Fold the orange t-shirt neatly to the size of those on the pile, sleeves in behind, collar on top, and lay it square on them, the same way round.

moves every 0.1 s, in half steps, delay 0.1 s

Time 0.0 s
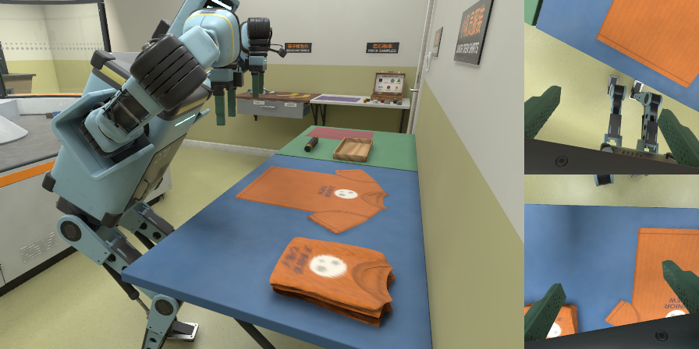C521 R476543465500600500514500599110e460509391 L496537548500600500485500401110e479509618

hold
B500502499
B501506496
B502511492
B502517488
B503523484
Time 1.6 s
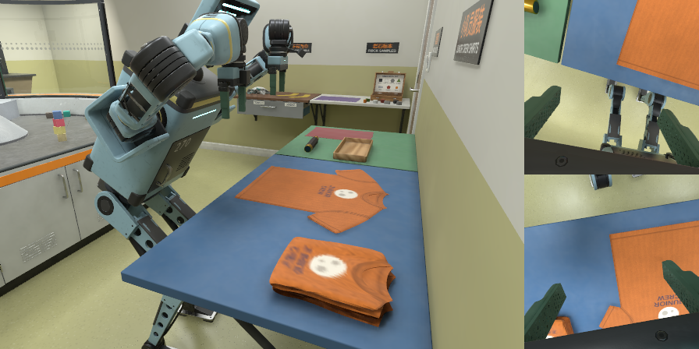C521 R479543487500600500533500594110e450509418 L515537565500600500466500406110e512509637

B503521485
B502516489
B501510493
hold
hold
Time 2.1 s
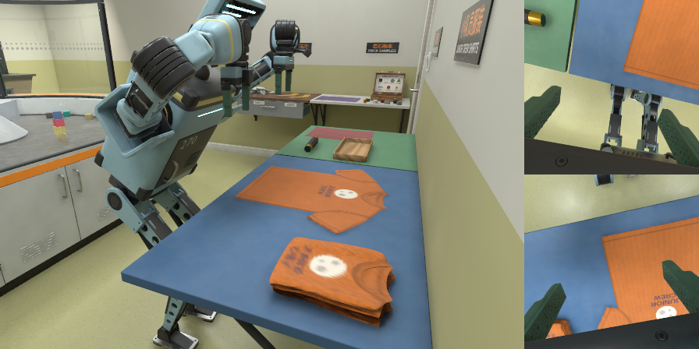C521 R481543492500600500536500593110e449509424 L519537568500600500463500407110e519509640

hold
hold
hold
R500506500500504500500 L500506500500504500500
R501514497500510500494 L498514497500510500494
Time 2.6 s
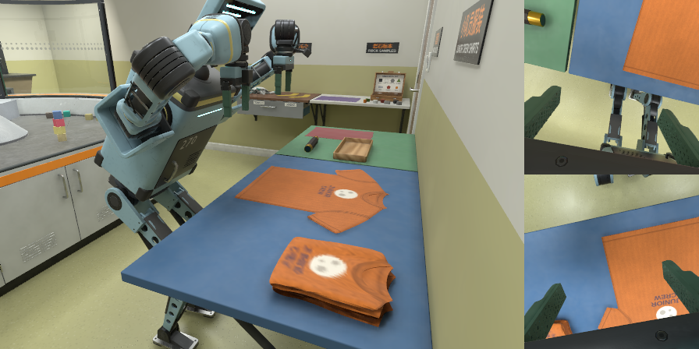C521 R481544491500600500538500592110e449509423 L519538568500600500461500408110e519509640

R502522496500518500500 L499524494500516500500
R505528497500522500490 L500532493500522500494
R505534497500526500500 L499540491500528500500
R504538495500530500494 L497544490500530500495
R504540495500532500500 L497544490500530500500
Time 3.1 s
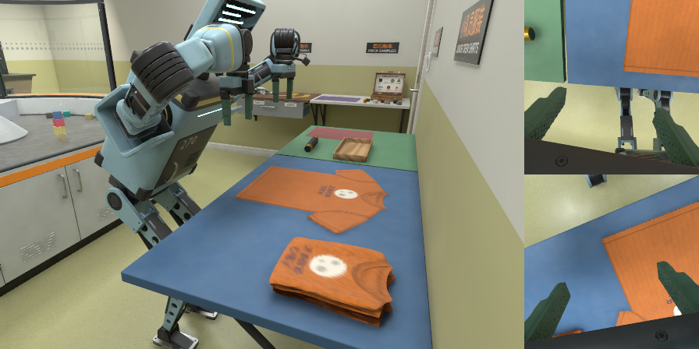C521 R482553490500600500559500581093e449512422 L519547566500600500440500420094e522514640

R504542495500532500495e496508493 L497544490500532500494
R504540495500532500500e495504496 L497546490500532500500
R504540495500532500495 L497546490500532500495
R506540494500530500500 L497544490500532500500
R506540494499530498494 L498544489500532500495e510518497
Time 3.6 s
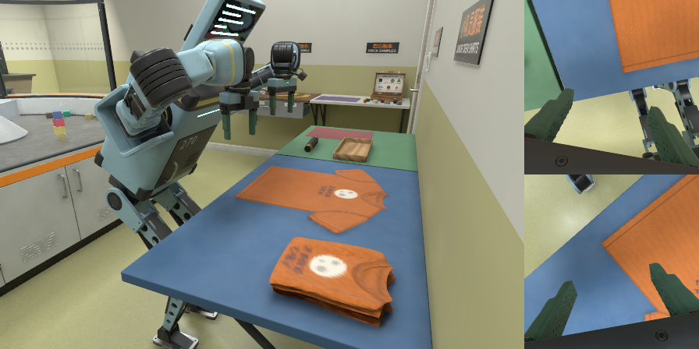C521 R483563489499600500578501562083e449514420 L518558563500600501421500439083e525520638

R504540495501532497500 L498546489500532500500e509516495
R504540495500532500495 L497546490500530500495
R504542495500532500500 L496544489500530500500
R505540497500532500495 L498544489500532500494
R504540495500532500500e501508497 L498546489498532501500
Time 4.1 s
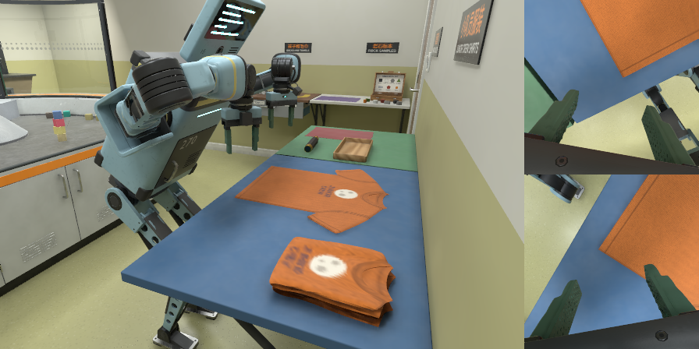C521 R485574488500600500593500536067e449518419 L518571560500600501407500464067e528525636

R504540495500530500494 L497546490498532501495
R504540495500530500500 L497544490500532500500
R506540494500532500495 L497544490499532498495
R506542494499532498500 L497546490499532498500
R504542495499532498495 L497546490500530500494e507516489
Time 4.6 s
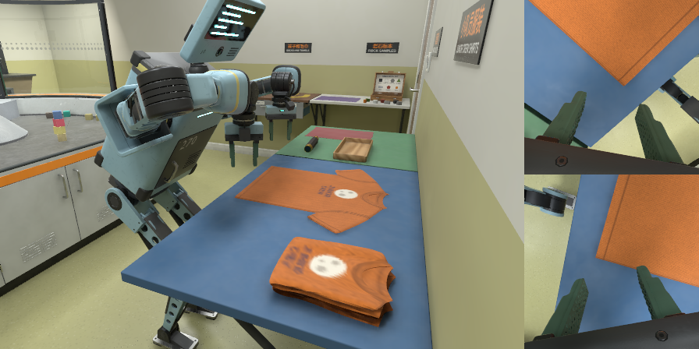C521 R486585486500600500600500507056e451522418 L517583557500600500400500494057e531532633

R504540495500532500500 L498544489500530500500e507516489
R504540495502532499495 L498544489500532500495
R504540495500530500500 L497546490500532500500
R504540495500530500496e508514502 L497544490500532500496
R505536497500528500500e507512500 L498540492500528500500
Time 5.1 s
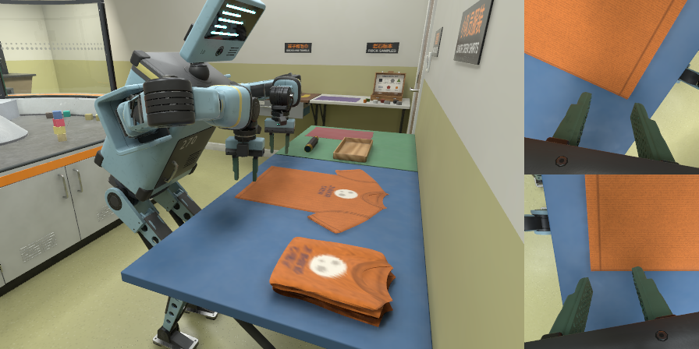C521 R487597485499600500597500475042e452526418 L516596554500600500403500526042e533538630

R504530495500524500500e505510501 L499534494500524500500
R502524496500518500500 L499526494500518500500
R502516499499514498500 L500518496499512498500
R502508499 L499510498500506500500
R500502500500502500497 L500504500500502500500
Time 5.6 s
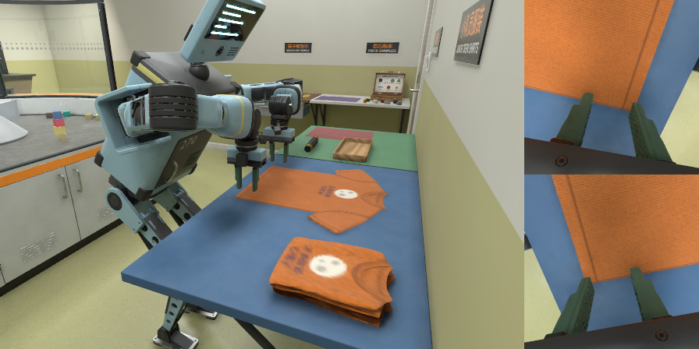C521 R488601484500600499593500462042e454528418 L516602553500600500407500537042e534542628

L500500500
R500500500
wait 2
R500502500 L500502500
R497504499 L499504498
R496508500 L497508499
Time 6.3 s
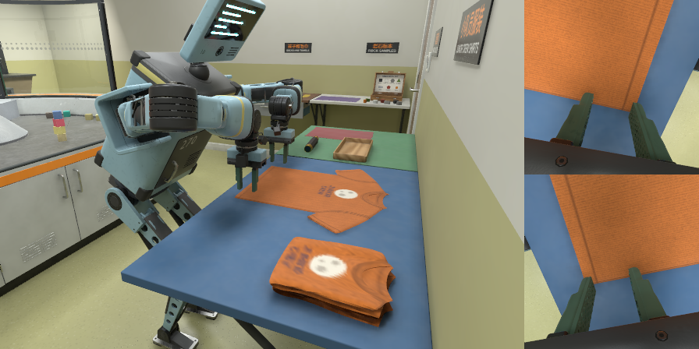C521 R488602484500600500593500462039e454529418 L516602553500600500407500537042e534542628

R496512500 L497510499
R493514500 L497514499
R493514500502500499500 L496514498
R493514500 L496514498
R495512499 L497512499
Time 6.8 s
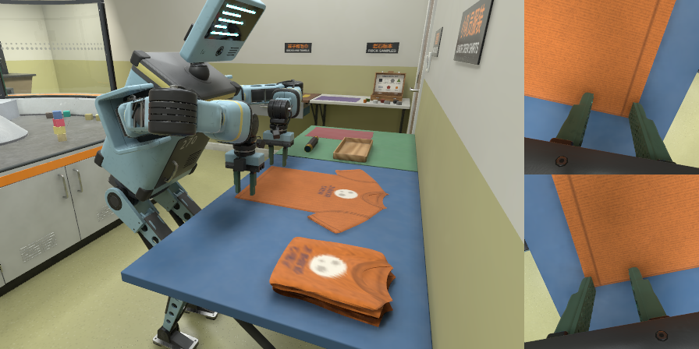C521 R486606484500600500593500462039e453531417 L515606553500600500407500537042e534544627

R496510500 L498510501
R498506501 L500506500
R498504501
L499500498
R500500500
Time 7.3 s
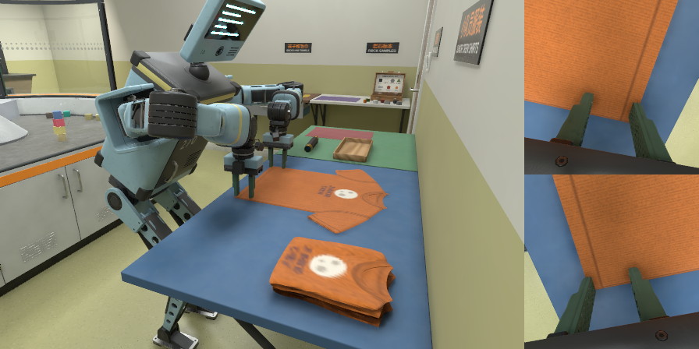C521 R486607484500600500593500462039e453532417 L515607553500600500407500537042e534545627

hold
hold
R500502500 L500502500
R500504500 L500506500
R500506500 L500506500
R500506500 L500506500
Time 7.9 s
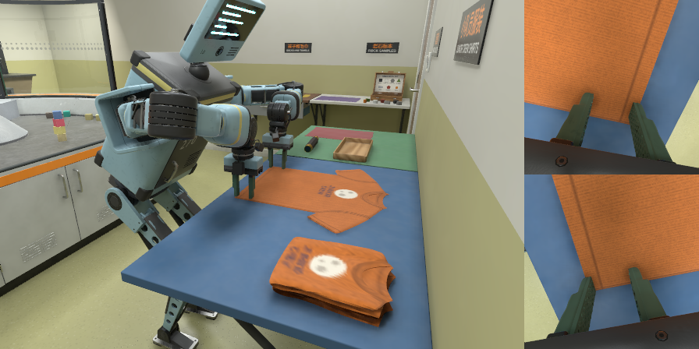C521 R486608484500600500593500462039e453532417 L515608552500600500407500537042e534545627

R500506500 L500506500500500500497
R500506500 L500506500
R500506500 L500506500
R500506500
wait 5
R500506500500500500493 L501506502500500500494
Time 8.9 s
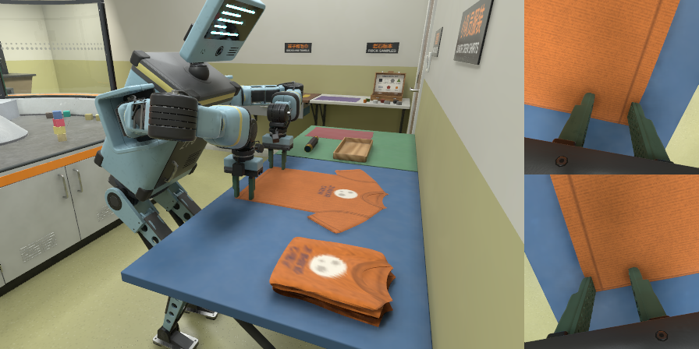C521 R486608484500600501593500462039e453533417 L515608552500600500407500537039e534546627

hold
hold
hold
R500504500500500500496 L500504500500500500495
hold
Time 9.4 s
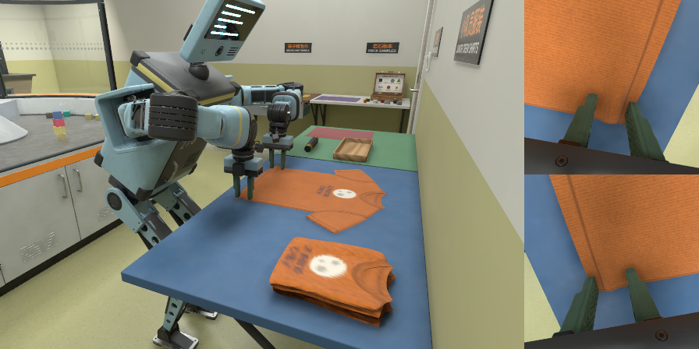C521 R486608484500600501593500463029e453533417 L515608553500600500407500537028e534546627

L500506500
R501506497
R502506499500500500494 L500506500500500500494
hold
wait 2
R499504498497500499495 L501504502500500500495
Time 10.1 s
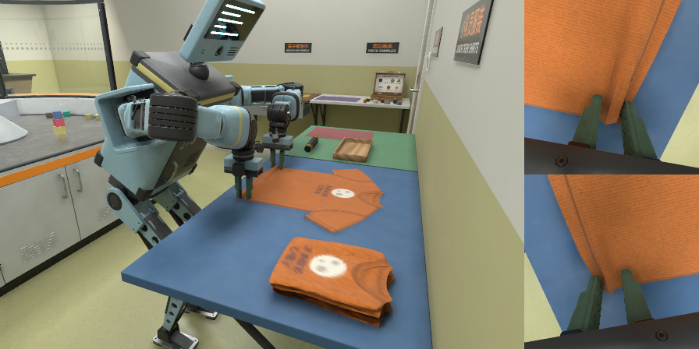C521 R486608484500600501593500463023e453533417 L515608553500600500407500537023e534546627

hold
R502506499500500500500 L500506500
L500506500
R500506500500500500495 L502506499500500500495
hold
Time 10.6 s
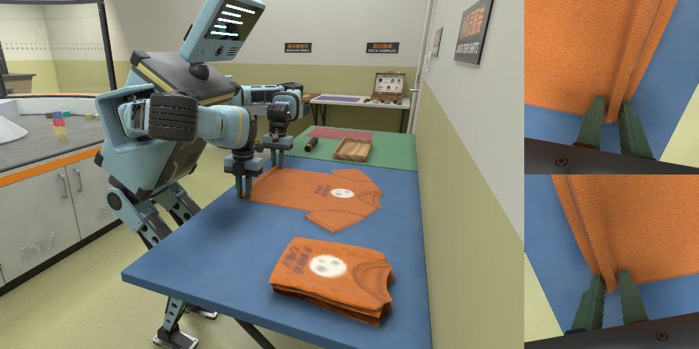C521 R486608484500600501593500463014e453533417 L515608552500600500407500538013e534546627

L501506502
hold
R501504497500500500493 L501504502500500500493
R501504497500500500493 L501506502500500500493
R502506499 L500506500
R500506500
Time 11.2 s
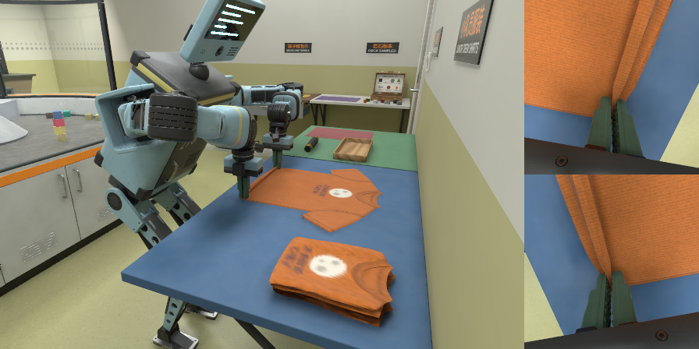C521 R486608484500600501593500463005e453533417 L515608553500600499407500538004e534546627

hold
hold
hold
hold
hold
R500504500
hold
hold
R500506500 L500504500
hold
L500506500
hold
hold
hold
hold
hold
hold
hold
hold
hold
R500504500
hold
R502506499
hold
hold
hold
hold
hold
hold
hold
hold
hold
R500504500
hold
R500506500
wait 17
R502494499 L501494502
R501484497498500501500 L501484502503500501500
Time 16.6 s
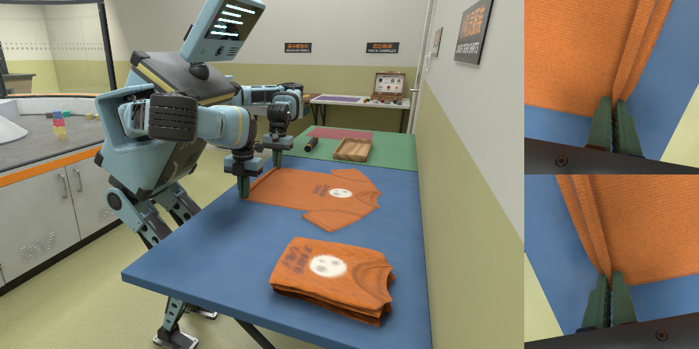C521 R486608484500600501593500463005e453533417 L515608553500600499407500538004e534546627

R501468497 L502468499
R502454499 L501454497
R502442499 L502442499
R502436499 L503438501
R502432499502500499500e480466498 L504434500497500502500
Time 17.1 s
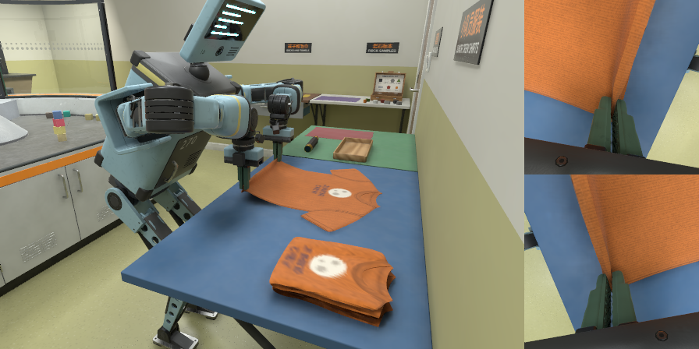C521 R486597484500600500593500463005e451527417 L515597553500600500407500538004e534539627

R503432498506500499500e474468494 L503432498495500503500
R502434499508502498500e471472494 L502432499492500502500
R502434499510502497500 L502434499490498503500
R502434499511500496500 L502434499490500506500e489474520
R502434499511500496500 L502434499490500506500e488472519
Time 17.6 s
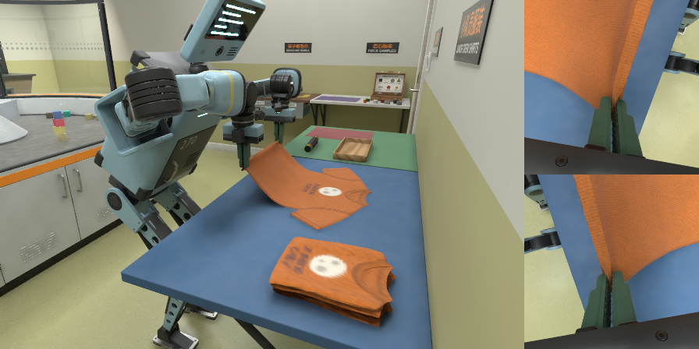C521 R486577484503600508593500462005e443520415 L516577552496600493407499538004e531532632

R502434499510500497500 L502432499490500503500
R502434499510500497500 L502432499490500503500
R500432500510500497500e485498495 L500432500490500503500
R498434501510500497500e491502496 L497434499491500505500
R498434501510500497500e486494496 L497434499490500506500
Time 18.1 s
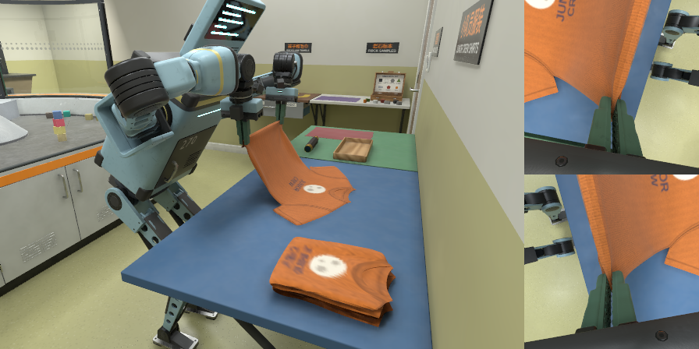C521 R486560484506598516593500462005e438518413 L516560552493599484407500538004e529526635

R498434501510500494500e484488500 L497434502489500504500
R497432502510500494500e492498498 L497432502489500504500
R494432501511500496500e496502498 L496432500489500504500
R494434501511500496500 L496432500489500504500
R495434503511500496500 L495434503490498506500
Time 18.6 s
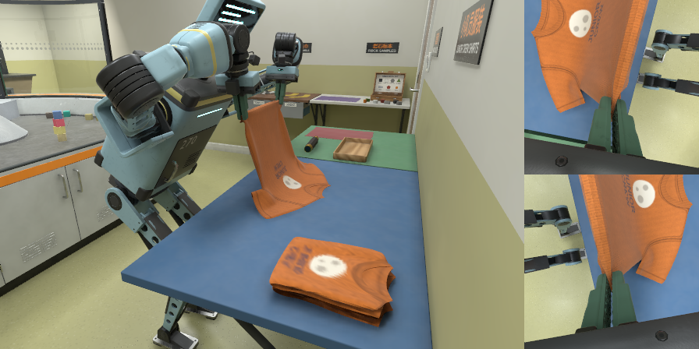C521 R485542484511596526593500462005e435516413 L515542553489596474408500538004e526521637

R493434504511500496500 L493434504490498506500
R491434505511500496500 L491434505489500504500e490480506
R489434504513500495500e499494503 L489434504487500505500e488478507
R487434505513500495500e504498502 L486432504487500505500e490482506
R485436506513500495500 L484434505487500505500e490482503
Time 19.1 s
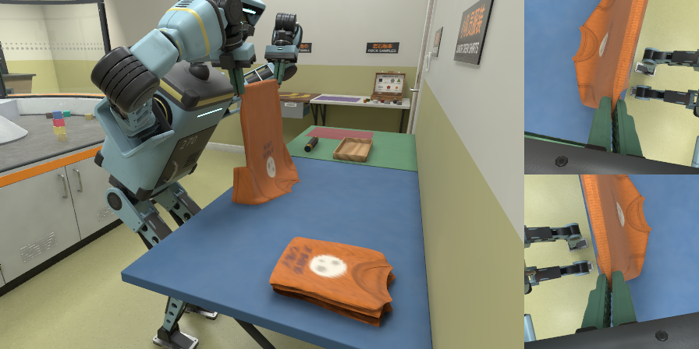C521 R483524485515592537593500463005e434514413 L512524554485592463407499537004e524516638

R483436507513500495500 L483434507485500506500
R482440508513500495500 L483442507487500505500
R483448507511500496500 L483450507489500504500
R489462504510500497500 L487462505491500505500
R493474504506500499500 L492474502495500503500
